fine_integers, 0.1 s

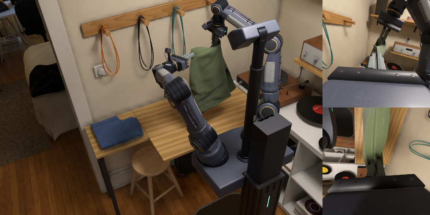R 435 -114 1383, 22 -4 -98, 95 23 20, 5. L 418 47 1370, 26 -97 4, -96 -25 9, 4. Base. Camera -845 779 2173, 73 -30 -62, -45 -89 -9
43480,-11411,138322,18264,23085,1554,537,41774,4667,136955,13993,-9749,13485,379,0,0,0

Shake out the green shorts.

43472,-11626,138366,18224,23016,1400,110,41912,5010,136999,14018,-9683,13500,594,19,-5,0
